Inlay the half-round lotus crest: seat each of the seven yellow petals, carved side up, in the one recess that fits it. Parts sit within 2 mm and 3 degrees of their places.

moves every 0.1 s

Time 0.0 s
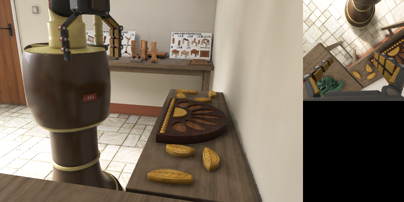C518 R460525417500600500574500568132e425383484

R499499501500500500460
R503500499500501500460
R508502498500502500460
R517507494500505500500
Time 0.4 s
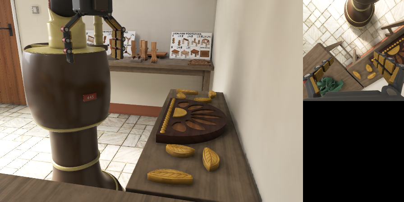C518 R461526416500600501575500567130e427384483

R528512490500508500460
R537516486500511499460
R542518484499513499460
R544519484499513499460
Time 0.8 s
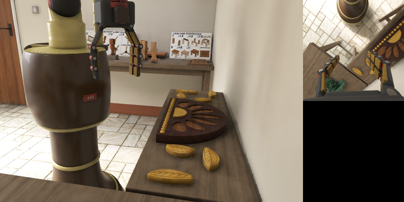C518 R478534410499600501585500552094e436390474

R545519485499513499460
R544520484499513499465
R544521484499513499500
R544522484500513499500
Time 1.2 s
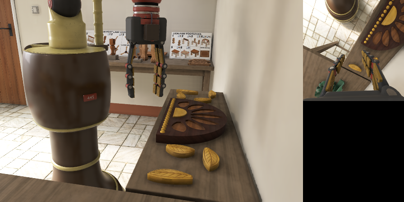C518 R496543403499600500593501537062e449401465

R544522484500513499500
R543523483499514499500
R543523484499514499500
R542524485499513498500
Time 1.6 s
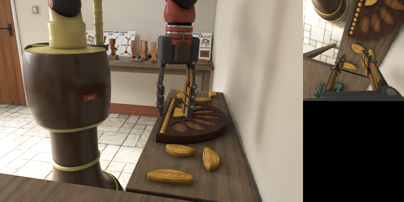C518 R517555396498600501599501515054e462415457

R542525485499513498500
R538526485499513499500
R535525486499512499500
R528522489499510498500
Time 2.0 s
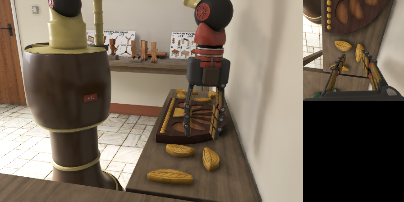C518 R534566390499600501600501497054e474432451

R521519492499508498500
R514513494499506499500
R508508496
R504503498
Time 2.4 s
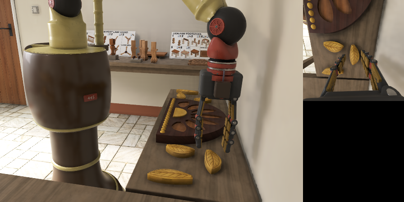C518 R539572388499600500599501490054e478441449

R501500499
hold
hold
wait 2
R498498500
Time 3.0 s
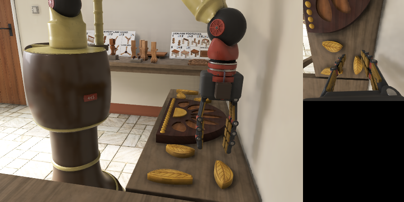C518 R540572387500600500600500490054e478442449

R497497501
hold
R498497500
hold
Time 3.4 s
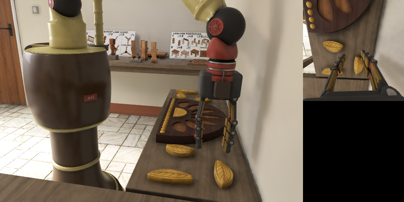C518 R539572388500600500600500490054e478441449

hold
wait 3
R500498495500501499500
R501498489
R503498479500501500500
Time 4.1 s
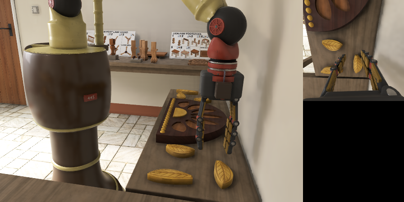C518 R540572385500600500599500489054e478443448

R504499473500502500500
R504499472
R503499476500502499500
R502498484
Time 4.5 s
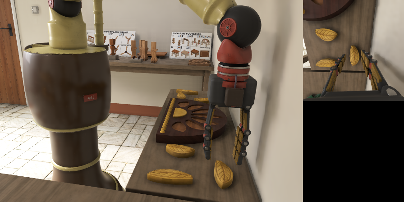C518 R542572374500600501599500487054e478452442

R500498492
R500498497
R499499499
hold
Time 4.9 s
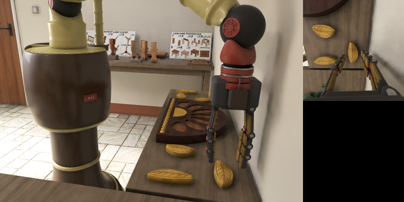C518 R543572371501600500599499486054e479455441

hold
hold
hold
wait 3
R498504500
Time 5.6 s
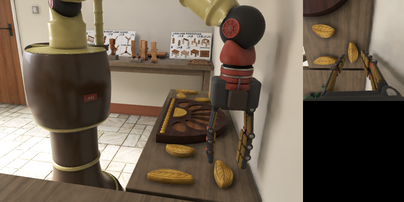C518 R543572371501600500599499486054e478455441

R498511500500500501500
R498516500
R499515501500500500460
R499509500499500499460
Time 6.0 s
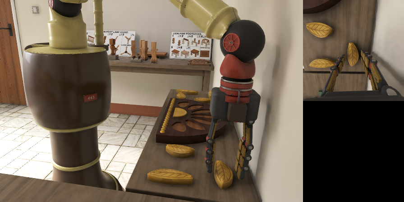C518 R543579371500600500599500486054e479460440

R498504501499500500460
R498500501
hold
R499499500500500499460
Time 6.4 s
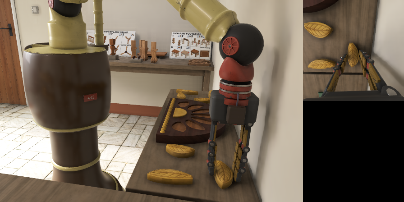C518 R543580371499600500599501486040e480461441

R499498500500500499460
R498498501500500500490
R498498501500500500490
R499498501500500500490
hold
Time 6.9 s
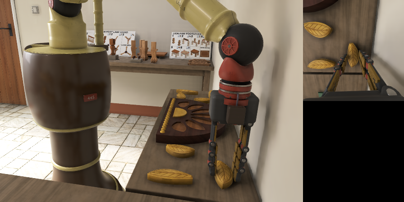C518 R543580371500600500599500486040e480461440

hold
hold
hold
R498492500
R498484501
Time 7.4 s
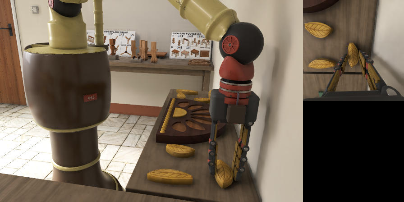C518 R543579371500600499599500486040e479460441

R498471505500497500500
R498463513500492500500
R499462526500482500500
R500469540501472500500
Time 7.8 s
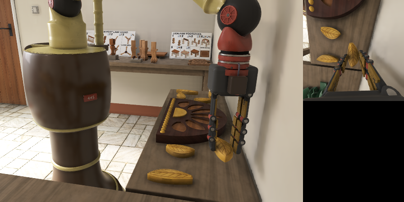C518 R543565379500600499600500505040e478446445

R500482549501467501500
R500492553501467501500
R499498554501467501500
R500498554501466500500
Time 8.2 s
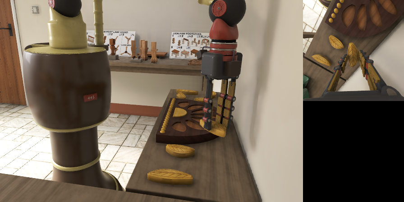C518 R543562401500600499585500553040e478431457

R500498554501466500500
R499498554501467500500
R499498554501467500500
R500498554501467500500
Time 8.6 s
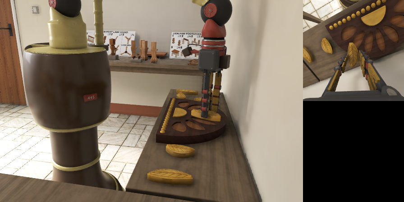C518 R543562424501600500549500587040e479422468

R500498554501467500500
R500498554500466500500
R500498554500466500500
R500498554501467500500
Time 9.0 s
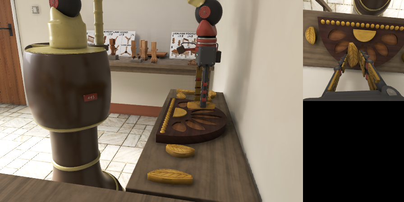C518 R544562448501600499501501600040e479415480

R500498553501467500500
R500498553501467500500
R500501550501469500500
R500504545501472500500
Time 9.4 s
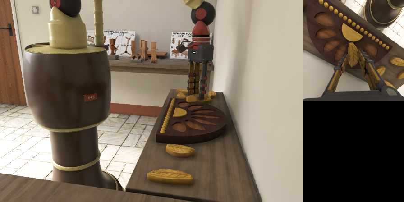C518 R544563470501600500455500589040e480412492

R500509534501476499500
R500512524500482499500
R499512513500489500500
R499508505500495500500
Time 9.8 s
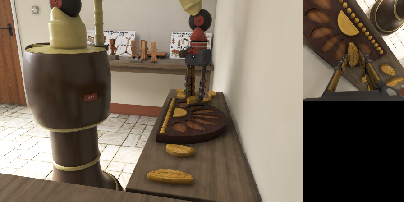C518 R544568479500600500435500576040e483414497

R499503501501498500500
R499500500
hold
hold
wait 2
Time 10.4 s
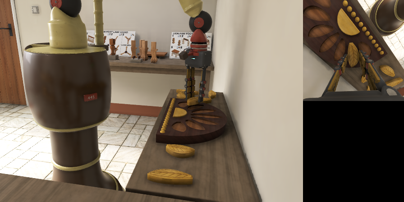C518 R544569479500600501435500576040e484415497

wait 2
R500502500
R501505499
R501506499
R500506500500501499500
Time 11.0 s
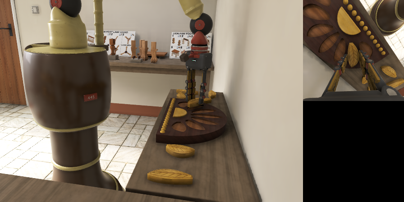C518 R545571478500600501435500576040e485416496

R499506500
R498505500
R498504500
R499503500
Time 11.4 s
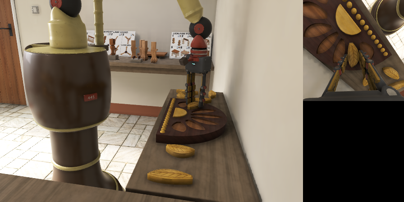C518 R545574478501600501435500576040e486418496

R499501500
hold
hold
R498500500500500500510
R498500500500500500509
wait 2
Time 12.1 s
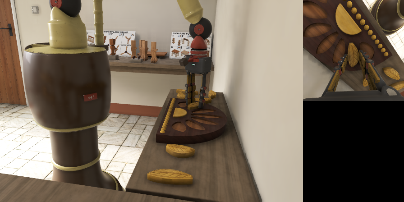C518 R545575478501600501435500576040e487419496

hold
hold
R499498501
hold
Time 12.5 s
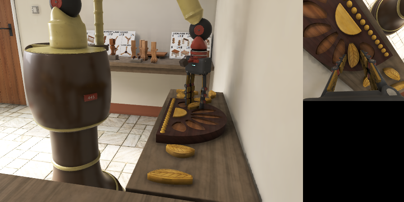C518 R545575478501600501435500576049e487419496

hold
hold
R499492500
R499486501500499500540
R501480506500494500540
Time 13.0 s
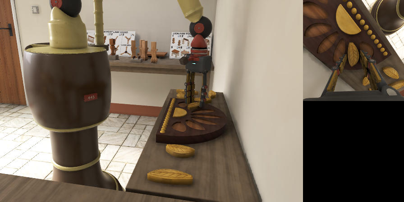C518 R545573479501600501435500576049e486417496

R504478513500489500540
R509481521499486500540
R511487527499483500540
R512493531500482500538
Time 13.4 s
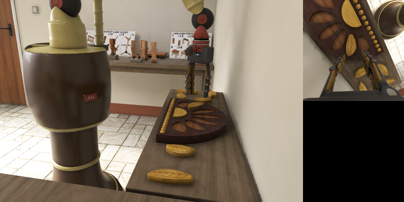C518 R548566485501600500423501564058e485413502

R513496531500482500500
R512498530500482500500
R512499531500481500500
R511500531500481500500
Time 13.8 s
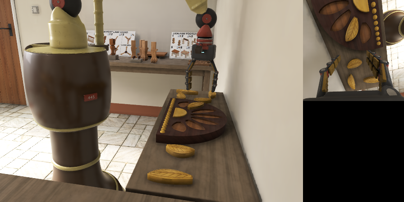C518 R554565500500600499407501538092e487414510

R512502530500482500500
R511506527501484500500
R509509523501485500500
R506511516500487500500
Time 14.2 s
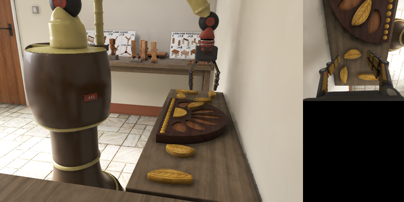C518 R559569512500600500401500513092e491418516

R503511510500490499500
R500510505501494499500
R499506502
R499502501500499500500
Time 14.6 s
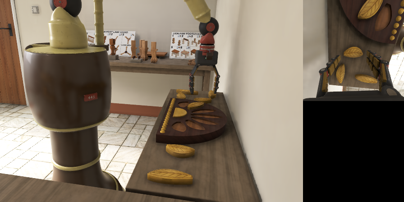C518 R560573515500600500400500503092e494422517

R499500501
hold
R499499500
hold
hold
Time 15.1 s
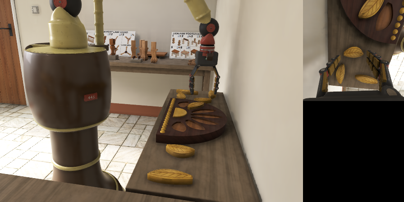C518 R561574515500600500400500502092e494422518

hold
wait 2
R499504499500501499500
R499510499
R498513499
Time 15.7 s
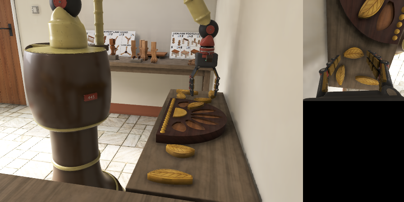C518 R561577515500600500400500503092e495424517

R499512500500501500460
R499508500500501500460
R499504500500500499460
R499500500
